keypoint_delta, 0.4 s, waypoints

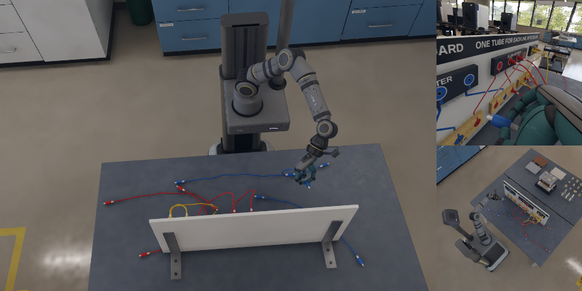R 278 1343 686, 14 80 -58, -97 -1 -25, 3, tips 14 27 90, 16 47 91, 6 38 52. Base. Camera 1574, -3 84 54, 100 3 0

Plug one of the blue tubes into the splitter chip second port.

R432576456464502494472503505t502515492i503486491m500500500 B500500500
